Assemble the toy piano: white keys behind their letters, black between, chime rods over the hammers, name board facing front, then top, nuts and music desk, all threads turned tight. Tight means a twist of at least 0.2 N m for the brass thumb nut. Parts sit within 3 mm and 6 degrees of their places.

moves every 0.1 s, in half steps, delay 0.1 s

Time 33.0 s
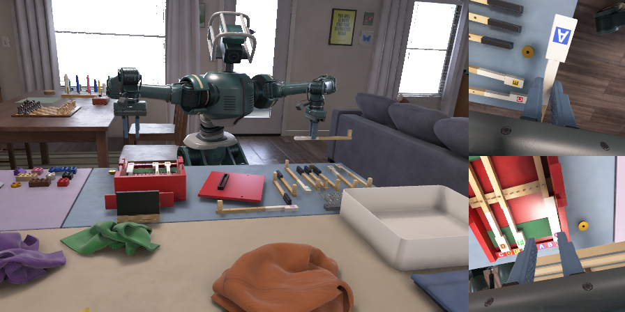C517 R408581565500600500402500480028e376545631 L589590630500600500481500598012e616538701

hold
hold
B501499498
B502495491
B505490480
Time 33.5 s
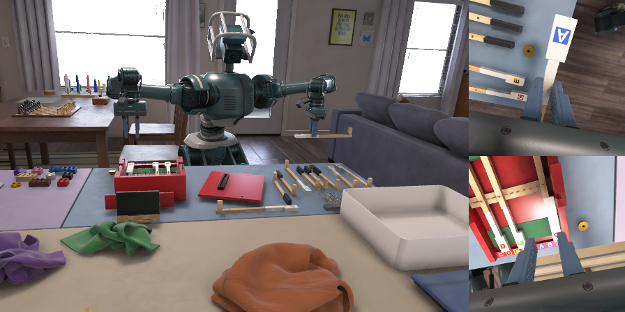C517 R408581565500600500402500481028e375545631 L588589630500600500481500598012e616538699

B507483468
B510478458
B512473450
B514469442
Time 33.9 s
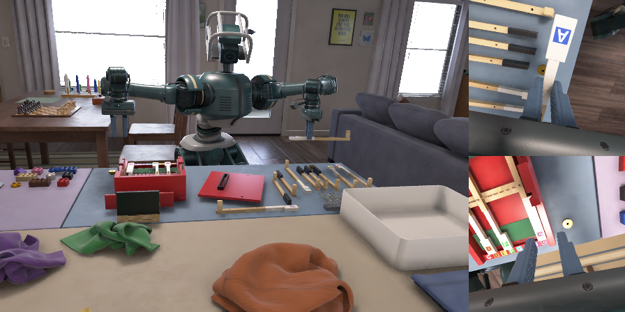C517 R391581567500600500400500490028e364545636 L577589613500600500491500600012e611538677

B515465436
B515463431
B516462429
B516461427
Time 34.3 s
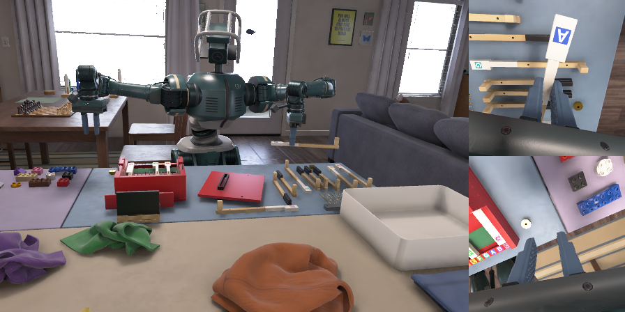C517 R361581574500600500400500509028e346545648 L552589584500600500510500599012e596538639

B516462429
B515463431
B515465435
B514468440
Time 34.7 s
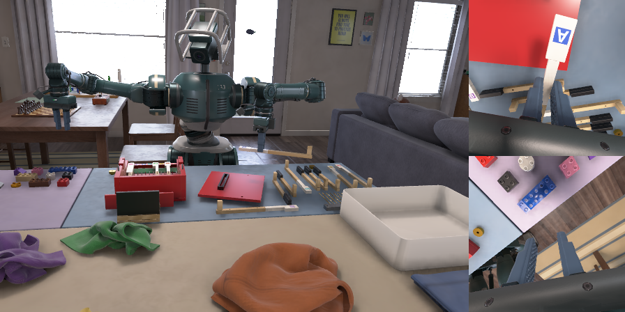C517 R329581588500600500404500529028e330545663 L518589559500600500530500595012e573538604

B512472447
B510476455
B508481465
B506487475
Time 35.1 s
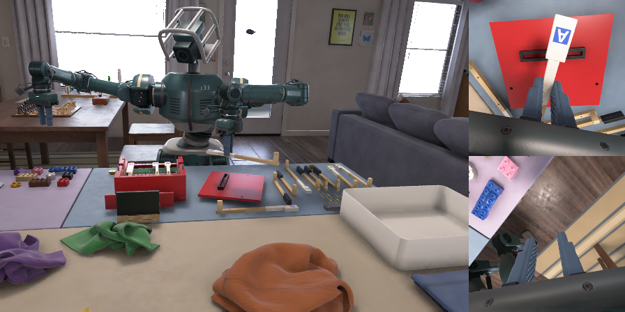C517 R309581602500600500410500543028e322545675 L492589546500600500544500590012e554538584

B504493486
hold
hold
hold
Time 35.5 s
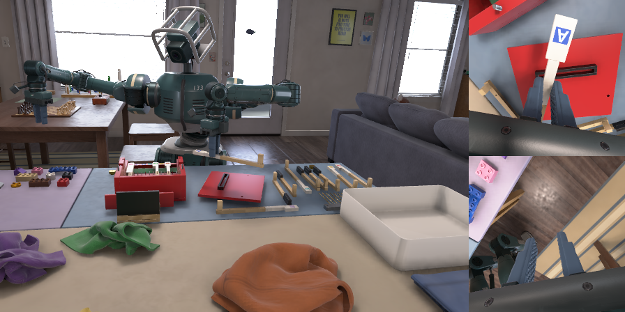C517 R304581606500600500411500546028e320545677 L485589543500600500547500588012e551538581

hold
hold
L477490507500508500500
L450480516500518500500
